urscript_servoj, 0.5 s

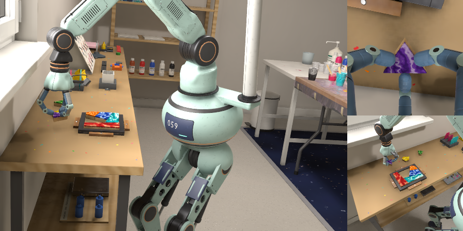R joints 15 34 91 4 45 -47, 503 -145 50, 0 0 -100, 87 49 0, 28, tips 0 -23 133, 19 10 133, -19 11 132. Torso joints 233. Base. Camera 1357 1045 499, -74 -61 -28, -65 75 10
servoj([0.2691, 0.6008, 1.5969, 0.0617, 0.7824, -0.8224])
rq_move(205)
set_thumb([0.000, -0.023, 0.133])
set_index([0.019, 0.010, 0.133])
set_middle([-0.019, 0.011, 0.132])
set_torso([0.233])
set_base([0.000, 0.000, 0.0000])

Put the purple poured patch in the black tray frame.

servoj([0.2799, 0.5450, 1.6568, 0.0780, 0.7724, -0.4407])
rq_move(231)
set_thumb([0.000, -0.021, 0.131])
set_index([0.015, 0.009, 0.131])
set_middle([-0.015, 0.009, 0.131])
